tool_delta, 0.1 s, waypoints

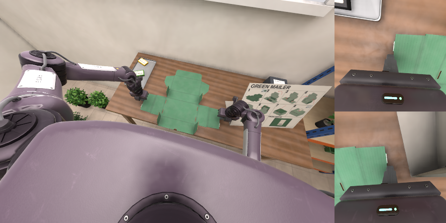R 375 719 277, 5 99 13, 96 -1 -27, 0. L -184 720 425, 2 99 13, 97 1 -26, 0. Base. Camera 1558, 0 91 41, 100 0 0

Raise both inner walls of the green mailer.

R499495490502501500500 L504509490498500500501 B500500500
